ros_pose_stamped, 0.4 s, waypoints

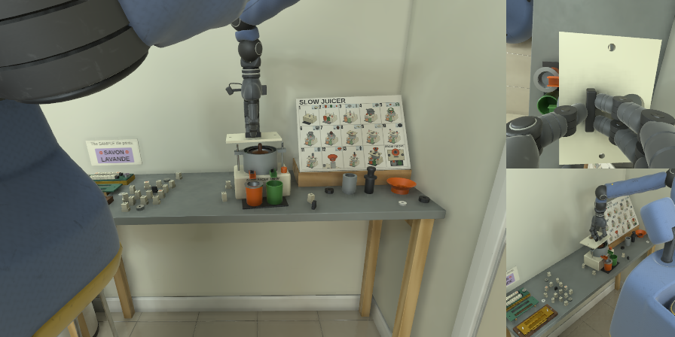R 794 -222 239, 6 2 -100, 95 29 7, 6, tips 0 -15 176, 15 14 178, -15 14 178. Base. Camera -116 -451 426, 91 24 -33, 24 -97 -4
pose: {position: {x: 0.7942, y: -0.2217, z: 0.2386}, orientation: {x: 0.594, y: 0.804, z: 0.027, w: 0.019}}
gripper: {position: 0.0060}
thumb: {thumb_x: 0.0000, thumb_y: -0.0147, thumb_z: 0.1760}
index: {index_x: 0.0152, index_y: 0.0136, index_z: 0.1781}
middle: {middle_x: -0.0152, middle_y: 0.0139, middle_z: 0.1781}
base: {forward: 0.0000, left: 0.0000, turn_left: 0.000}

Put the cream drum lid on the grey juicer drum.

pose: {position: {x: 0.7856, y: -0.2497, z: 0.2316}, orientation: {x: 0.591, y: 0.806, z: 0.027, w: 0.022}}
gripper: {position: 0.0000}
thumb: {thumb_x: 0.0000, thumb_y: 0.0046, thumb_z: 0.1671}
index: {index_x: 0.0152, index_y: -0.0021, index_z: 0.1713}
middle: {middle_x: -0.0152, middle_y: -0.0021, middle_z: 0.1712}
